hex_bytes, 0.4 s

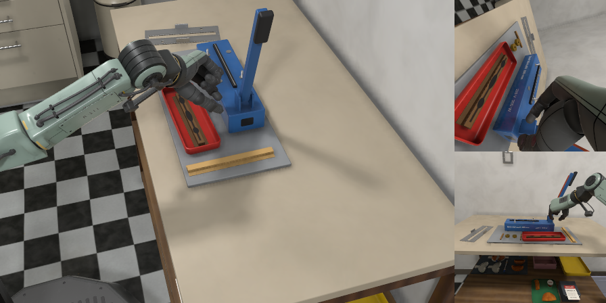R -30 719 910, 64 77 4, -5 -1 100, 11, tips 20 35 148, 21 78 150, 8 53 90, -13 48 79. Camera 838, -1 69 72, 100 1 0

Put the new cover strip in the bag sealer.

84D5B99525D26E75DCE6A800800800800800800800800800800800800
